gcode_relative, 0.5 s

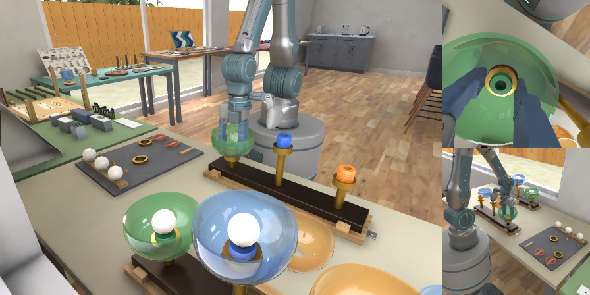R 331 179 114, -3 5 -100, -58 82 6, 54. Base. Camera 737 805 484, -43 -79 -44, -88 47 1

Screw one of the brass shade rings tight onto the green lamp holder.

G91 G1 X19.7 Y3.4 Z-0.3 A0.5 B0.2 C-44.1 S45.2
